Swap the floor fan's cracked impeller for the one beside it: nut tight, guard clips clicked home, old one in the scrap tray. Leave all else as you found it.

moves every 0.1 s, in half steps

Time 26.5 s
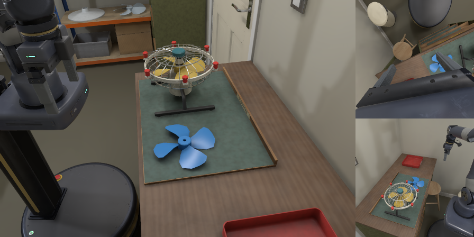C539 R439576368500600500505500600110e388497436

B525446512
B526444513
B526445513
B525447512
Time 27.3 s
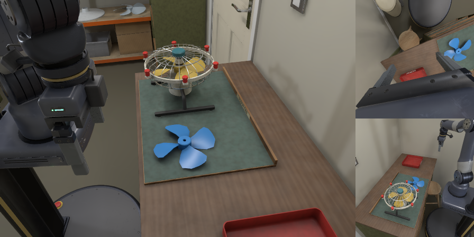C539 R462577333499600500499500600110e407497396

hold
hold
hold
hold
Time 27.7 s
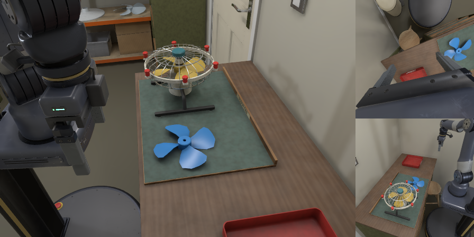C539 R462576333499600500498500600110e408497394

hold
hold
hold
R503502514500494500460
R509508529500488500460
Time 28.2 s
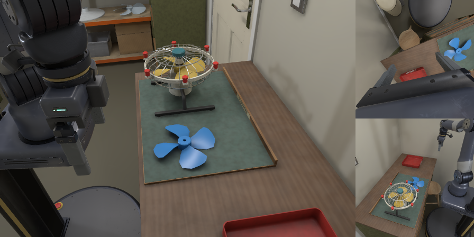C539 R462577334499600500497500600104e407497395

R518514552500478500460
R526518570500470500460
R530520582500466500460
R529522585500464500460
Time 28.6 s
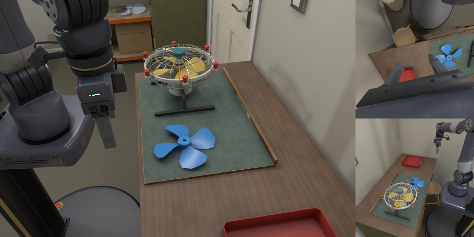C539 R467581348499600500477500597068e406496400

R528522583502462499463
R528522583502464499500
R530520582502464499500
R529522585502464499500
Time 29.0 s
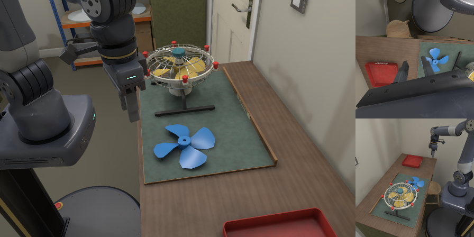C539 R474585366499600500451500587032e405495404

R529522585502464499500
R531522584500464500500
R530522582500464500500
R530522582502464499500
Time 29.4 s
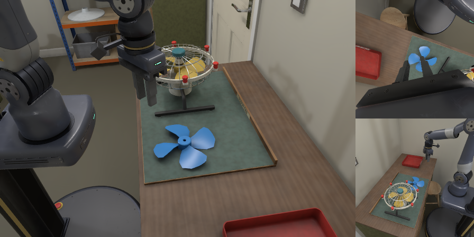C539 R480590384499600499429500570031e407495406

R529522585502464499500
R529522585502464499500
R530522582502464499500
R530520582502464499500
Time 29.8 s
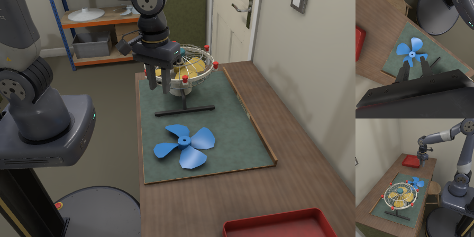C539 R486595403499600500413500548031e412496408

R530522582502464499500
R530522582502464499500
R528522583502464499500
R528520583502464499500
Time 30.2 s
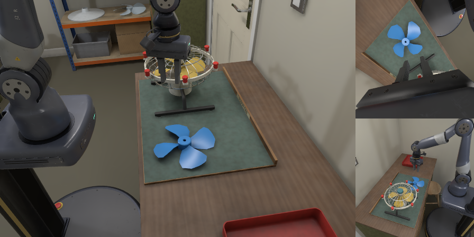C539 R493600421500600500403500523031e420498412

R531520584500464500500
R529520580500464500500
R525520573502468499500
R522516563502474499500
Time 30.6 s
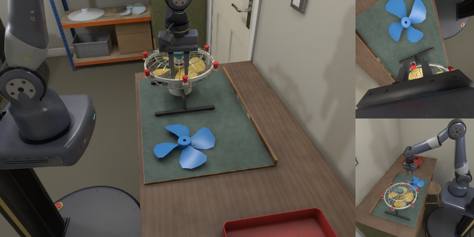C539 R499605438499600500400499497031e429502419

R515510542502482499500
R507506526502488499500
R503502510
hold
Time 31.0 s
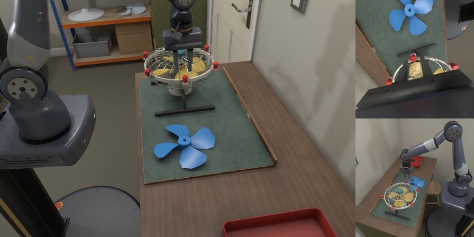C539 R501607445500600500401500487031e432504422

hold
hold
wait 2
R498496497
hold
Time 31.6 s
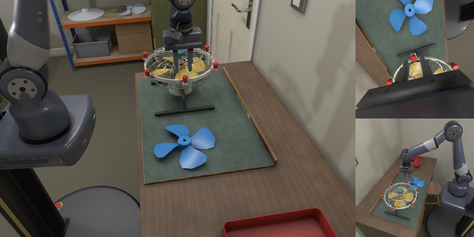C539 R501606445500600500401500487031e432504422

hold
hold
R500510500
R502522503
R505534504
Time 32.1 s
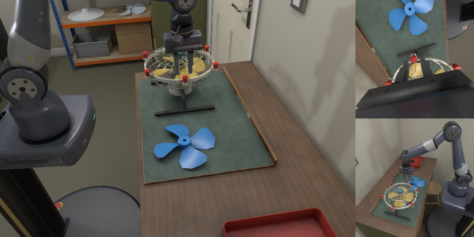C539 R502610446500600500401500487031e434504422

R505538504
R503532501499498498500
R499524498
R497512499500500500500
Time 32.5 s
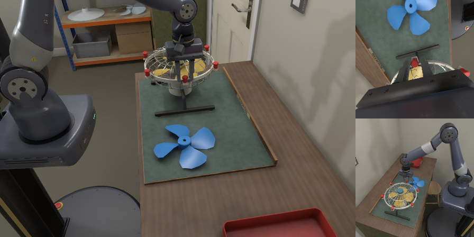C539 R502616446500600500401500486031e437507424

hold
hold
R499498498500500500469
hold
hold
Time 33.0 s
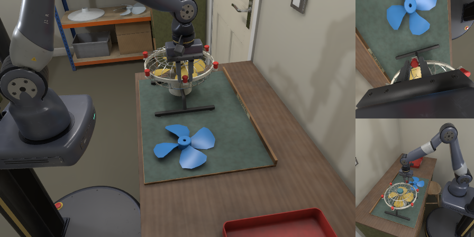C539 R502616446500600500401500487021e438507424

hold
hold
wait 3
R497474499
R497452499
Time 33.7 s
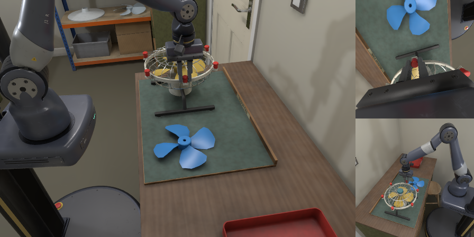C539 R503615446500600500401500487019e437506424

R496452497
R498470497
R499486498
hold
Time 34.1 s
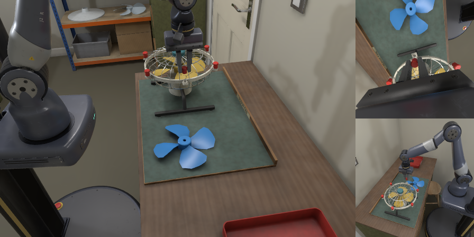C539 R502608446500600500401500487019e433504422

hold
R499498498
R501498497
R511496491
R524496482
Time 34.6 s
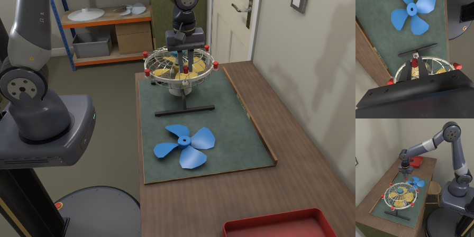C539 R504607445500600500401500487019e434505422

R541506470
R555520460
R566538454
R569550452
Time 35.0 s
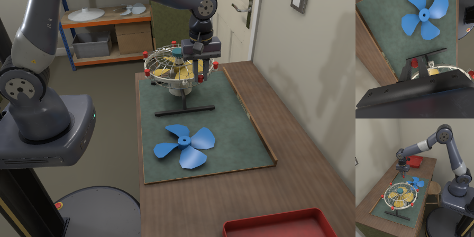C539 R517613437499600500401499487019e444510421

R567556451
R567558451
R568560453
R566560454
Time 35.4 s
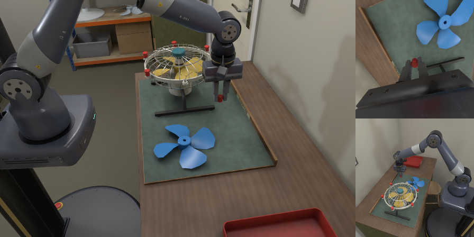C539 R532626427499600500401499487019e458521418

R566560454
R564558455
R564558455
R564558455
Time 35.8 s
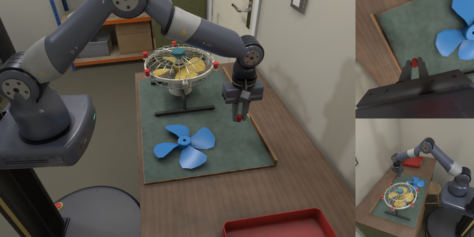C539 R546640417499600500401499487019e471536414

R557560459
R546558467
R528550480
R509540492
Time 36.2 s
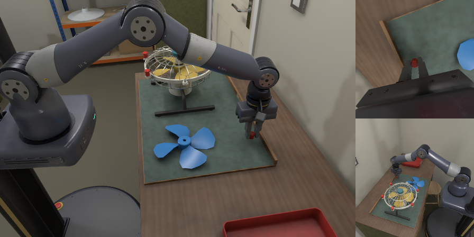C539 R555652411499600500401499487019e479552410

R502528499
R500518500
R498508501
hold
hold
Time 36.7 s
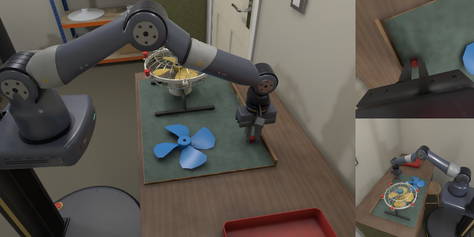C539 R555655411500600500401500487019e480555410

R497500499500500500513
hold
hold
hold
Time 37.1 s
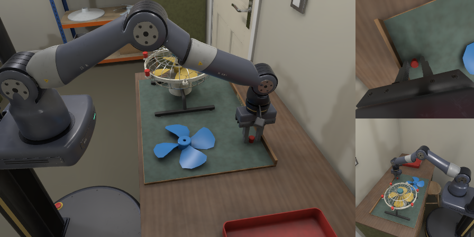C539 R555656411500600500401500487032e480555410

R497488499
R497472499
R496454505
R490438515
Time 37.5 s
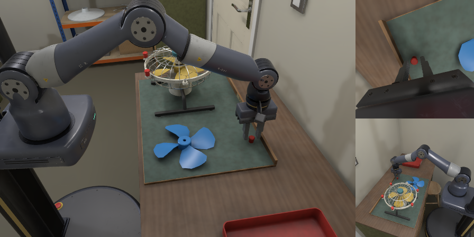C539 R554650412500600500401500487032e479551410

R478430535
R463430557
R455434571
R453436576
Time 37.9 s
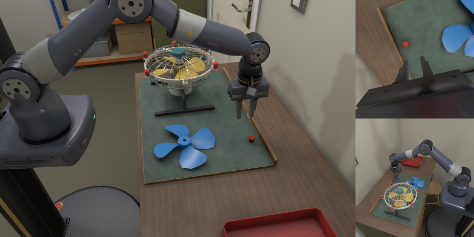C539 R548636423500600500401500487032e472538416

R453436576
R453434576
R453434576
R452438577
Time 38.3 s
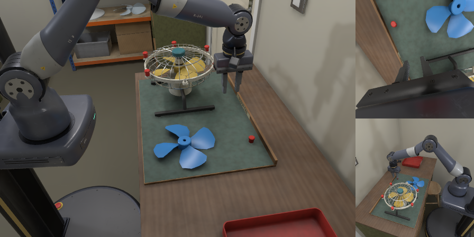C539 R538622440500600499401500487032e462527424

R452442577
R451444580
R447448582
R447454582
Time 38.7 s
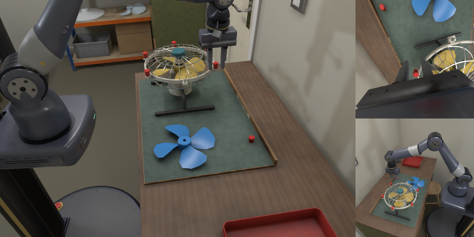C539 R528610457500600499401500487032e453519430

R448460587
R448466587
R444474589
R443482591
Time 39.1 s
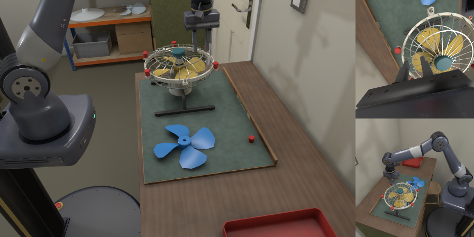C539 R516603477500600499401500487032e446516438

R444492593
R446500592
R443508591
R444518589503500501500
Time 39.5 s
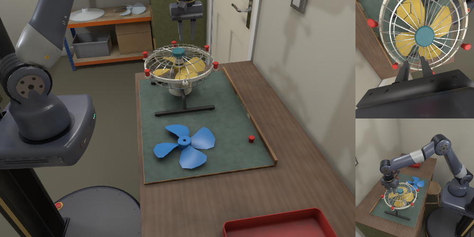C539 R504603497500600499401500487032e441517447

R450522583
R455522576
R463516557
R477512536
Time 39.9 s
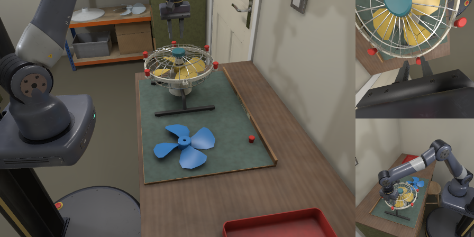C539 R495608513500600500401500487032e439521455

R487506518
R494502506
hold
hold
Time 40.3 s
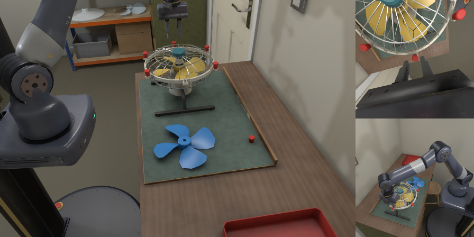C539 R493609516500600500401500487032e439521457

R499506498
R499516498
R496528497
R496532497
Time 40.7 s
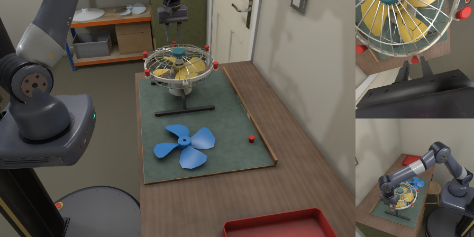C539 R493613516500600500401500487032e439522457

R496526497
R498516497
hold
R499500498
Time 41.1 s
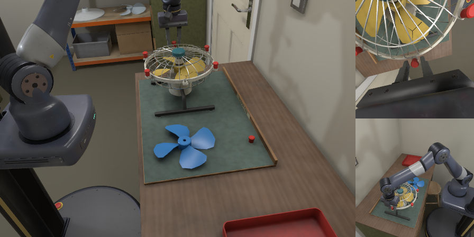C539 R493617516500600500401500487032e440523458

R497498499500500500469
hold
hold
hold
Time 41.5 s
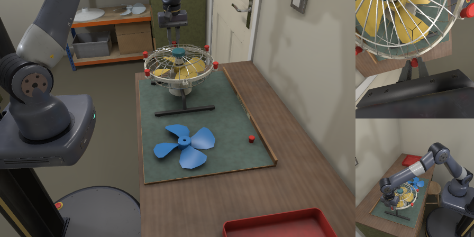C539 R493617516500600500401500487019e440524458

hold
hold
R498474497
R498452497
R498450497
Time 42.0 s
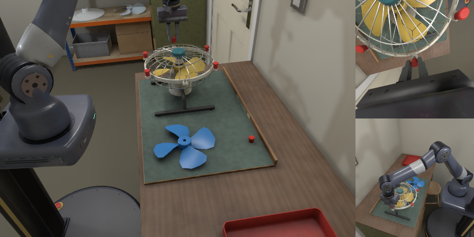C539 R493610516500600500401500487019e439522457

R499470498
R499486498
R499494498
hold
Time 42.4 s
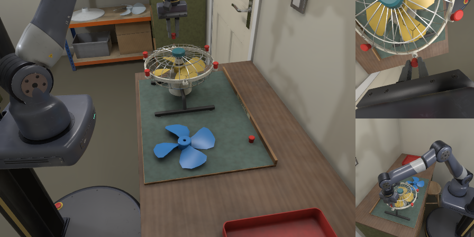C539 R493608516500600500401500487019e438521456

hold
R507494487
R519486473
R538480449
R552480430
